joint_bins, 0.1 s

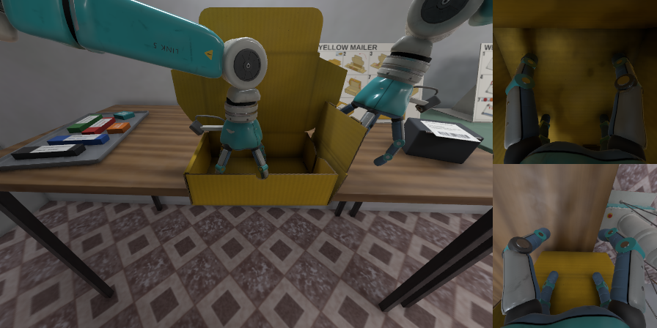R joints 81 57 -87 97 -80 62 94, 479 -203 860, -1 22 -98, -75 64 15, 93, tips 0 -54 124, 52 0 123, 0 53 123, -50 0 124. L joints 81 19 -85 72 -96 75 117, 478 23 792, 0 0 -100, 68 73 0, 126, tips 0 73 123, 73 0 123, 0 -73 123, -73 0 123. Torso joints 415. Base. Head 2 34. Camera 164 3 1025, 83 3 -56, 3 -100 0

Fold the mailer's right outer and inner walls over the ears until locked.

128 128 128 128 128 128 128 91 128 140 126 113 128 122 128 113 123 142 128 123 128 128 128 128 128 128 128 236 128 128 128 128 128 128 128 128 128 128 128 128 128 128 128 128 128 128
